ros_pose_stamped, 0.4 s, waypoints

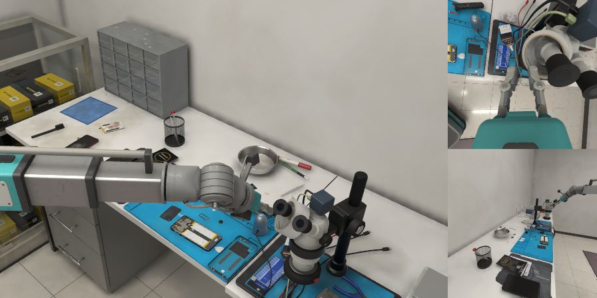R 865 6 315, 60 36 -71, 75 -56 35, 16. Camera 683 -737 1016, 9 81 -58, 100 -9 3
pose: {position: {x: 0.8650, y: 0.0059, z: 0.3151}, orientation: {x: -0.798, y: -0.469, z: -0.379, w: 0.006}}
gripper: {position: 0.0163}

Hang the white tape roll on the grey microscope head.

pose: {position: {x: 0.8259, y: -0.0174, z: 0.3548}, orientation: {x: -0.750, y: -0.441, z: -0.492, w: 0.006}}
gripper: {position: 0.0453}
